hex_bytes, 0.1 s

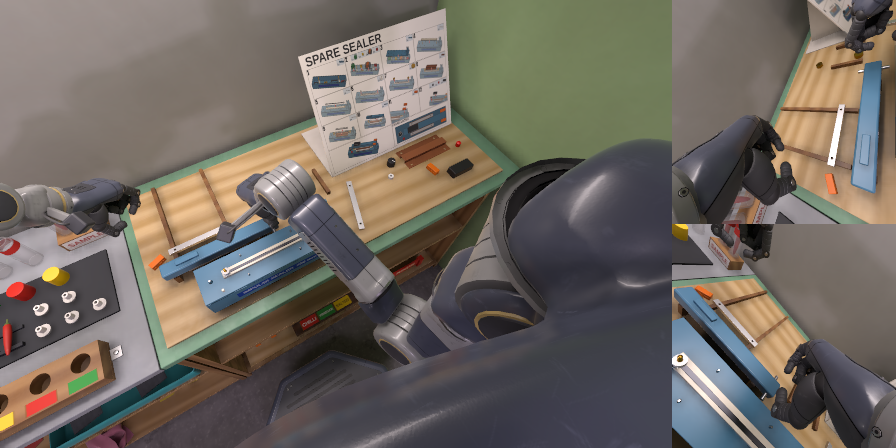R -157 570 350, 3 100 5, -70 -2 72, 12, tips 17 28 106, 18 66 108, 6 43 74, -10 40 66, -21 39 59. L -422 547 324, 0 100 0, -26 0 -97, 8, tips 17 -30 106, 18 -63 107, 7 -43 74, -10 -40 66, -21 -39 59. Base. Head -30 60. Camera 683, 0 87 50, 100 0 0

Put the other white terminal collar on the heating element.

6DA8208047F4812761DF4800800800800800800800800800800800800800800800800800800800800800EA0800800800800800800800800800800800800800800800800800800800800
